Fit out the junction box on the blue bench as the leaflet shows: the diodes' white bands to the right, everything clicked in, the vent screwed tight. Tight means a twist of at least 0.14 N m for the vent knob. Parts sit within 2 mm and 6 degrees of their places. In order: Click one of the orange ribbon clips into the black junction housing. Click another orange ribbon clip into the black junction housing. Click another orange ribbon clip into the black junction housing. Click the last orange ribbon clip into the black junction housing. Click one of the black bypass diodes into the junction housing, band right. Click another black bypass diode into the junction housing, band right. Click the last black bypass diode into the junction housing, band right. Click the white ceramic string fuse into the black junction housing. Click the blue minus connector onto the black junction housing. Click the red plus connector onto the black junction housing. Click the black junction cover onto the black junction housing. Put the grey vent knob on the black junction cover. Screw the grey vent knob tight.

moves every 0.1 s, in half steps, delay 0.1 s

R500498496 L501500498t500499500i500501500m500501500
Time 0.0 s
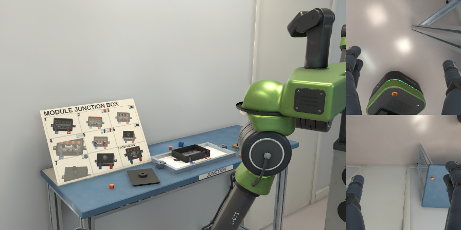C514 R719558675500599511425507434126t500425646i512574647m488574647e678576620 L435704490493600507506493600126t500575645i512426647m488426647e523660459

L507496490501504507500t500491500i500509500m500509500
L518488476500510516500t500488500i500512500m500512500
L530480462503520531500t500489500i500511500m500511500
R502498496 L538474455506532549500t500489500i500511500m500511500
L542464457509540559500t500489500i500511500m500511500
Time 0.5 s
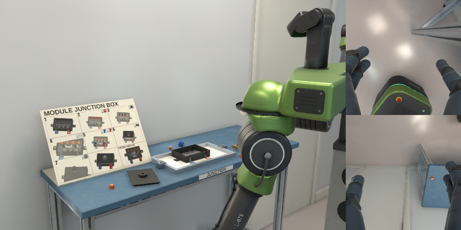C514 R719558675500599510425507434126t500425646i512574647m488574647e678576620 L438702486482598509514493599106t500562646i512439647m488439647e529662457

L540452465514544567500t500489500i500511500m500511500
L531444476518544567500t500489500i500511500m500511500
L523442487522542564500t500489500i500511500m500511500
L516444495522538555500t500489500i500511500m500511500
L513450498523534546500t500489500i500512500m500512500
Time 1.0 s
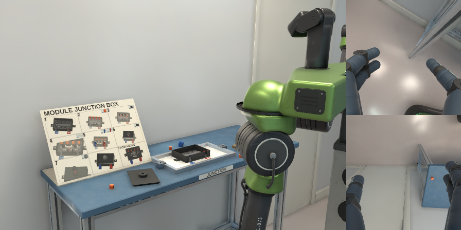C514 R719558675500599510425507434126t500425646i512574647m488574647e678576620 L445691481445577531546497589072t500545646i512456647m488456647e550666454

L508460498518528537500t500489500i500511500m500511500
L506470497516522529500t500490498i500508499m500508499
L504482497511514517500t500497500i500503500m500503500
Lt500490498i500508499m500508499
L501496498t500481495i500516497m500516497
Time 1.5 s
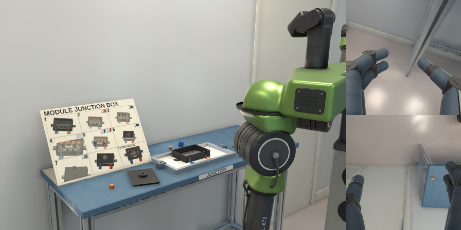C514 R719558675500599510425507434126t500425646i512574647m488574647e678576620 L446683481436558550562500579047t500532645i512468647m488468647e554666454

Lt500501500i500499500m500499500
Li500494501m500494501
Lt500511503
hold
hold
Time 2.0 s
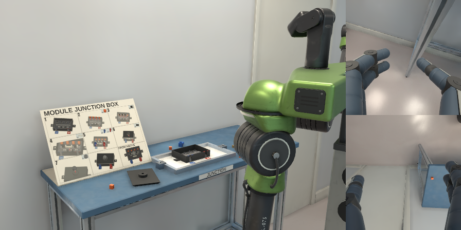C514 R719558675500599510425507434126t500425646i512574647m488574647e678576620 L446683481436558551562500578045t500531645i512470647m488470647e554666454

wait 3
R499494497 L499496497
R499486497e500488500 L499488497e502488501
R499476497e500478500 L499480497e502478501
R502466496e500470500 L501470498e502468501
R502460496e500464500 L501464498e502460501
R502452496e500454500 L501452498e502454501
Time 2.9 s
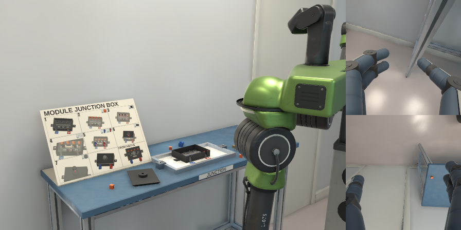C514 R719555675500599510425507434126t500425646i512574647m488574647e678573620 L446680481436558551562500579045t500532646i512469647m488469647e554663454

R500444496e500446500 L501444498e500448500
R500436496e500438500 L499438497e500448500
R499436497e500440500 L499438497e500448500
R499438497e500442500 L499442497e500448500
R499444497e500448500 L501446498e502448501
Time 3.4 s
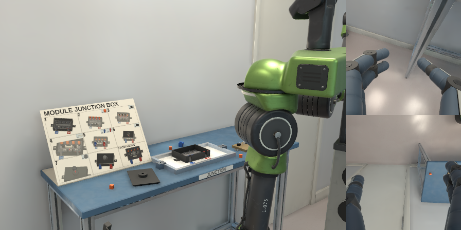C514 R719543675500599510425507434126t500425646i512574647m488574647e678561620 L446668481436558551562500579045t500532646i512469647m488469647e554653454

R502446496e500448500 L501448498e502448501
R502448496e500448500 L501448498e502448501
R502446496e500448500 L501448498e502448501
R500448496e500450500 L499448497e502448501
R499446497e500448500 L499448497e502448501
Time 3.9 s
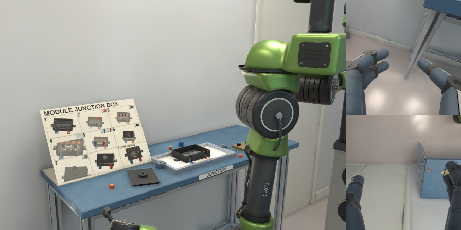C514 R719532675500599510425507434126t500425646i512574647m488574647e678550620 L446656481436558551562500579045t500532646i512469647m488469647e554641454

R499448497e500450500 L499448497e502448501
R499444497e500446500 L501446498e502448501
R500446496e500448500 L501448498e502448501
R500446496e500448500 L501448498e502448501
R500444496e500448500 L499448497e502448501
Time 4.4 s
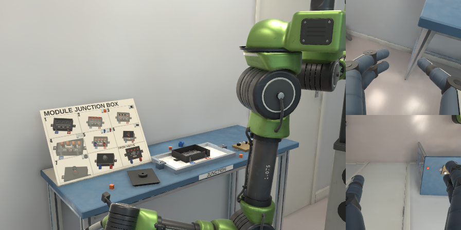C514 R719520675500599510425507434126t500425646i512574647m488574647e678539620 L446645481436558551562500579045t500532646i512469647m488469647e554630454

R500446496e500448500 L499448497e502448501
R500446496e500448500 L499448497e502448501
R502446496e500448500 L501446498e502448501
R502446496e500448500 L501448498e502448501
R502446496e500450500 L501450498e502448501
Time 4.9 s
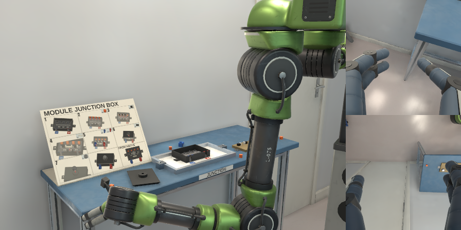C514 R719509675500599510425507434126t500425646i512574647m488574647e678527620 L446634481436558551562500579045t500532646i512469647m488469647e554619454

R500446496e500448500 L499450497e502448501
R500444496e500448500 L499446497e502448501
R499446497e500450500 L499448497e502448501
R499448497e500450500 L501448498e502448501
R499450497e500452500 L501450498e502448501
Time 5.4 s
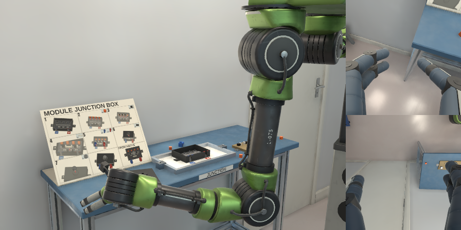C514 R719498675500599511425507434126t500425646i512574647m488574647e678516620 L446622481436558551562500579045t500532646i512469647m488469647e554607454

R500446496e500448500 L501446498e502448501
R500444496e500446500 L500446496e502448501
R500444496e500446500 L500446496e502448501
R500444496e500446500 L500448496e502448501
R500446496e500448500 L499448497e502448501
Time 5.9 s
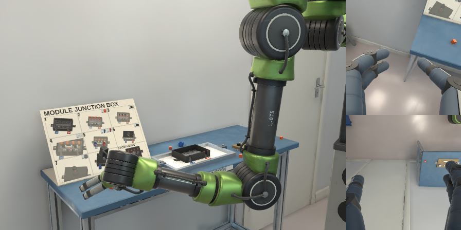C514 R719487675500599510425507434126t500425646i512574647m488574647e678505620 L446611481436558551562500579045t500532646i512469647m488469647e554596454

R500448496e500450500 L501450498e502448501
R502450496e500452500 L501452498e502448501
R502454496e500456500 L501456498e504448500
R500460496e500462500 L499462497e504450500
R500468496 L499470497e502462501
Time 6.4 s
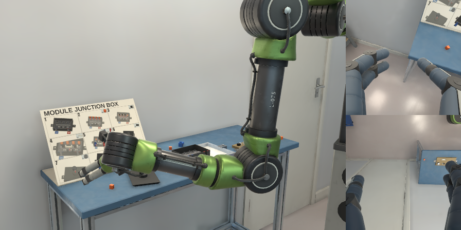C514 R719476675500599510425507434126t500425646i512574647m488574647e678494620 L446601481436558551562500579045t500532646i512469647m488469647e554585454

R500478496 L499480497e502476501
hold
hold
hold
R474492506516504504500t500504500i500496500m500496500
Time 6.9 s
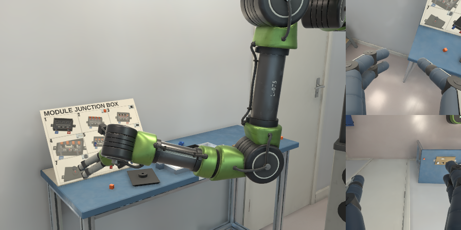C514 R719472675500599510425507434126t500425646i512574647m488574647e678490620 L446597481436558551562500579045t500532646i512469647m488469647e554580454

R447490514532510508500t500512500i500488500m500488500
R417496519548514512500i500489500m500489500
R402504517557514517500t500511499i500490499m500490499
R396516512564512521500t500511499i500490499m500490499
R395524505565508524500t500511500i500489500m500489500
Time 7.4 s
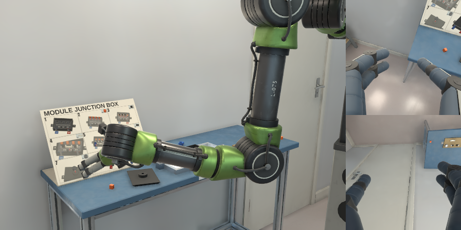C514 R707472679496594534420517442106t500438646i512561647m488561647e675500621 L446597481436558551562500579045t500532646i512469647m488469647e554580454

R388538496558506536500t500512500i500488500m500488500
R381548492551504548500t500513500i500488500m500488500 L502498496
R374560489538504564500t500512500i500488500m500488500
R370570484527504572500t500512500i500488500m500488500
R370578480515504577500t500512500i500488500m500488500
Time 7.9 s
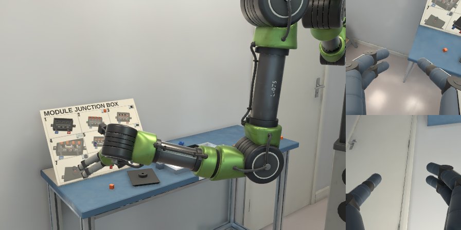C514 R682479680477568569412515456069t500457645i512543647m488543647e668527615 L446597481436558551562500579045t500532646i512469647m488469647e554580454

R372586476510506578500t500512500i500488500m500488500
R377590472504506580500t500512500i500488500m500488500
R380596469502508581500t500512500i500488500m500488500
R385600465496510579500t500503499i500497499m500497499
R387602461491512579500t500515495i500488497m500488497
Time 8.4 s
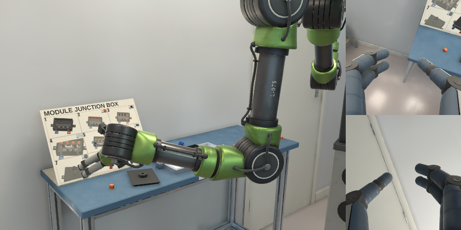C514 R654497676450540577414468460033t500475646i512525647m488525647e655551603 L446597481436558551562500579045t500532646i512469647m488469647e554580454

R390604459488512577500t500502500i500498500m500498500
R393608458484514576500t500513496i500490498m500490498
R396612457478516574500t500497502i500500501m500500501
R400614455473520572500t500506499i500494499m500494499
R405614453466522570500t500494503i500503502m500503502
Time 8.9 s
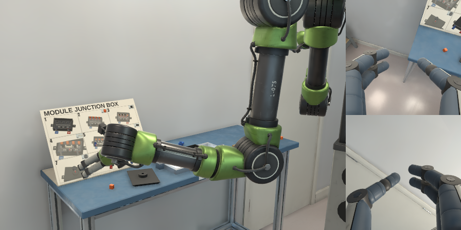C514 R630520668442515580443422474012t500486643i512516645m488516645e637572578 L446597481436558551562500579045t500532646i512469647m488469647e554580454

R409616453462524566500
R412618452457526563500i500503501m500503501
R417622452452528558500
R422624451447530556500
R426624451443532551500
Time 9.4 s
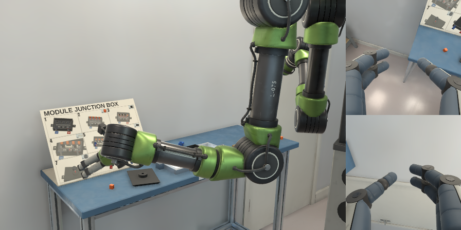C514 R610545659452513587486401507020t500481646i512518647m488518647e624579549 L446597481436558551562500579045t500532646i512469647m488469647e554580454

R429626450438534546500
R434628450437536541500
R440630451434538534500
R444630452432540529500
R449632452430542524500
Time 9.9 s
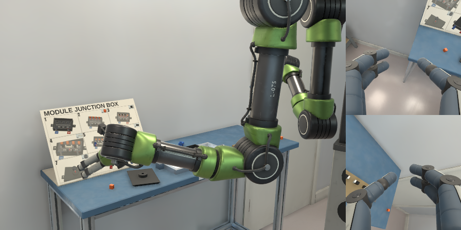C514 R594574648467539586526416547020t500481646i512518646m488518646e624579534 L446597481436558551562500579045t500532646i512469647m488469647e554580454

R456634451429544518500
R462634452426546510500
R467632455426546503500
R471630457423546495500
R476628460423546490500
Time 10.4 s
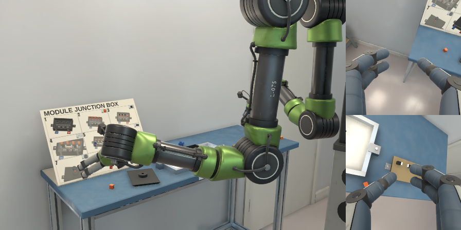C514 R585604638487577563554452569021t500481646i512518646m488518646e625579537 L446597481436558551562500579045t500532646i512469647m488469647e554580454

R483616464431542485500
R490602467441536486500
R495580475457528488500
R497560480469522490500
R499534488
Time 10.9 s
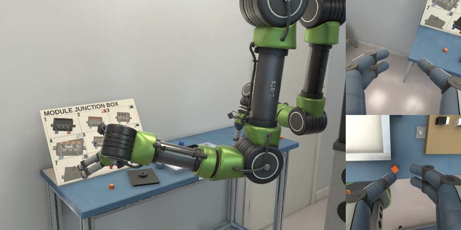C514 R581629629509597521572480566021t500481646i512518646m488518646e621579550 L446597481436558551562500578045t500532646i512469647m488469647e554580454

R501514494492506498500
hold
hold
hold
hold
hold
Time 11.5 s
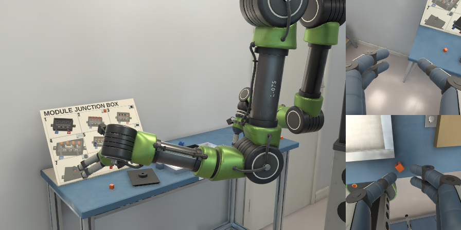C514 R581633628512599512575483564021t500481646i512518646m488518646e620579552 L446597481436558551562500579045t500532646i512469647m488469647e554580454

R503498499
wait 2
R500514496
R499528493
R499532493500502500500
R500526496
R501516498
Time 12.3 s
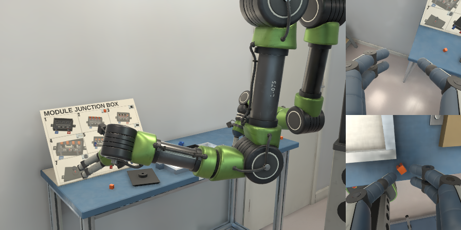C514 R581637627512599512576483563021t500481646i512518646m488518646e620579551 L446597481436558551562500579045t500532646i512469647m488469647e554580454

R501512498
R501510498
R502510501
hold
hold
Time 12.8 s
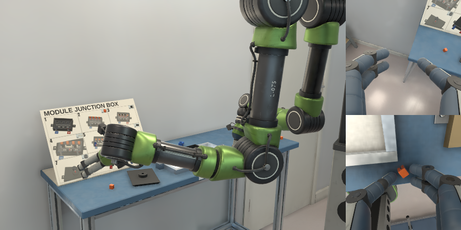C514 R581640627512599512576483563020t500481645i512518646m488518646e620579551 L446597481436558551562500579045t500532646i512469647m488469647e554580454

hold
hold
R503502499t500505500i500495500m500495500
hold
Rt500505500i500495500m500495500
Rt500504500i500495500m500495500
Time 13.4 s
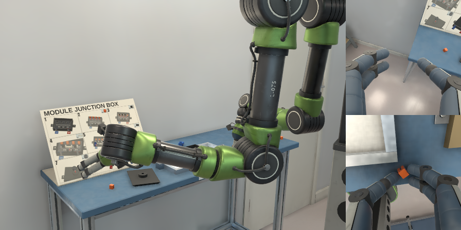C514 R581640627512599512576483563012t500485645i512514647m488514647e620579551 L446597481436558551562500578045t500532646i512469647m488469647e554580454

Rt500504500i500495500m500495500
Rt500504500i500495500m500495500
Rt500499500i500500499m500495500
Ri500500499m500495500
Rt500503499i500496498m500499499
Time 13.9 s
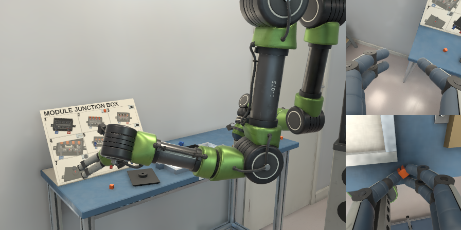C514 R581640627512599512576483563005t500488645i512512647m488508647e620579551 L446597481436558551562500579045t500532646i512469647m488469647e554580454

Rt500506498i500493498m500498498
R501496498t500509497i500491498m500497498
R501492498i500491497m500496498
R501486498
R503480499i500490496
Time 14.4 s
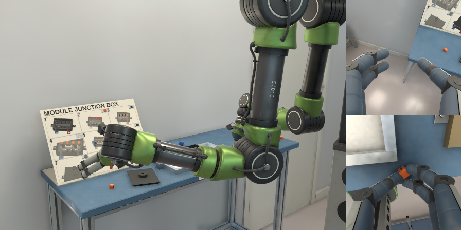C514 R581640627512599512576483563000t500491645i512512647m488503644e620579551 L446597481436558551562500578045t500532646i512469647m488469647e554580454

R503470499
R503464499
R501472498
hold
hold
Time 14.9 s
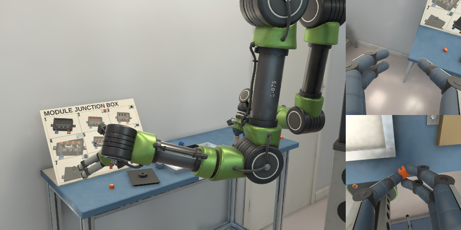C514 R581634627512599512576483563000t500491645i512512647m488502644e620579551 L446597481436558551562500579045t500532646i512469647m488469647e554580454

hold
R476480498503488499500
R445462497506474501500
R405450499511456501500
R378454495512446502500
